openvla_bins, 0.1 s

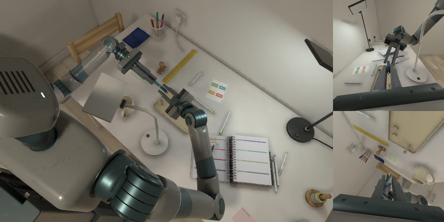R -15 -102 1073, -51 -52 68, -63 77 11, 24. L -66 -147 1076, 77 64 6, -56 71 -43, 12. Base. Camera 1120, 1 -43 -90

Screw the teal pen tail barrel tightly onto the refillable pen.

129 127 128 144 131 124 48 129 127 128 110 115 125 0 128 128 128
